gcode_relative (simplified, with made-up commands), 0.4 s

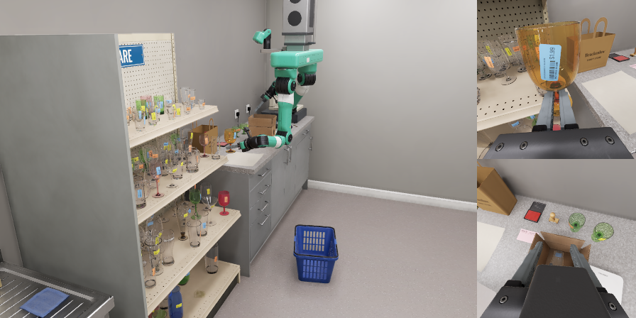R 447 -384 489, 55 33 -77, 34 -93 -16, 57. L 265 395 425, 94 -15 -31, -16 -99 0, 8. Base. Camera -759 2255 1062, 44 -84 -32, -89 -46 -1

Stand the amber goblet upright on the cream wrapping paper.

T1 G91 G1 X-0.5 Y-0.6 Z3.9 A0.4 B-0.7 C-0.2 S56.6
T2 G91 G1 X22.6 Y-84.0 Z-24.0 A-0.2 B0.5 C-4.2 S0.0
